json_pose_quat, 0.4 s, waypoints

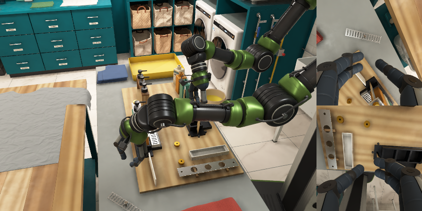R 545 65 228, 0 0 -100, 42 -91 0, 17, tips 0 -18 146, 12 17 146, -12 17 146. L 782 372 216, 19 5 -98, 92 -36 16, 21, tips 0 20 146, 12 -18 147, -12 -18 147. Base. Camera 639 925 835, 7 -81 -59, -100 -7 -1
{"right": {"position": [0.545, 0.065, 0.228], "rotation": [0.002, 0.976, 0.216, -0.001], "gripper": 0.017, "thumb": [0.000, -0.018, 0.146], "index": [0.012, 0.017, 0.146], "middle": [-0.012, 0.017, 0.146]}, "left": {"position": [0.782, 0.372, 0.216], "rotation": [0.031, 0.820, 0.564, 0.093], "gripper": 0.021, "thumb": [0.000, 0.020, 0.146], "index": [0.012, -0.018, 0.147], "middle": [-0.012, -0.018, 0.147]}, "base": [0.000, 0.000, 0.000]}

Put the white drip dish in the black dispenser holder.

{"right": {"gripper": 0.018, "index": [0.012, 0.017, 0.147], "middle": [-0.012, 0.017, 0.147]}, "left": {"position": [0.782, 0.371, 0.217], "index": [0.012, -0.019, 0.147], "middle": [-0.012, -0.019, 0.147]}, "base": [-0.019, 0.093, -0.088]}
